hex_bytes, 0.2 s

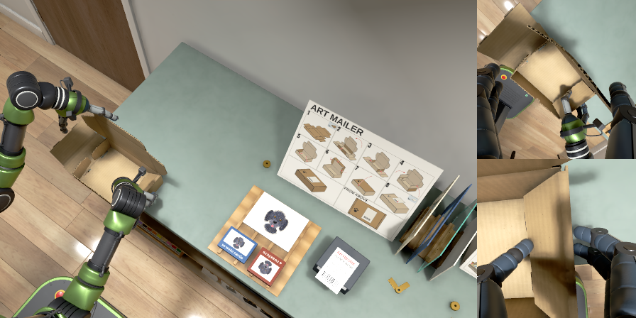R -307 1367 556, 22 92 32, 81 1 -58, 48, tips 0 -37 145, 12 29 146, -12 27 146. L -442 1156 692, 9 99 12, 98 -11 15, 126, tips 0 76 146, 12 -74 146, -12 -74 147. Base. Camera 2207, 0 90 44, 100 0 0

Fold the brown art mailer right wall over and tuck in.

7E380B8297C87F67E8A7A8008008008007D68008007D87FF800800800800800800007800800800800800800800800800800800800
